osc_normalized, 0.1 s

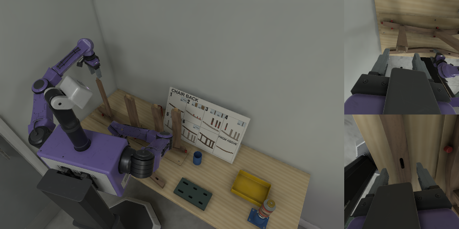R 356 68 89, 0 0 -100, 96 -27 0, 70. L 624 296 458, 0 0 -100, -39 -92 0, 58. Base. Camera -341 -524 1381, 62 20 -76, 28 -96 -3

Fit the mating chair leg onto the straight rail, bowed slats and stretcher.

[0.002, 0.001, -0.049, 0.000, 0.000, 0.000, -0.50, 0.000, 0.000, 0.000, 0.000, 0.000, 0.000, -0.24, 0.000, 0.000, 0.000]
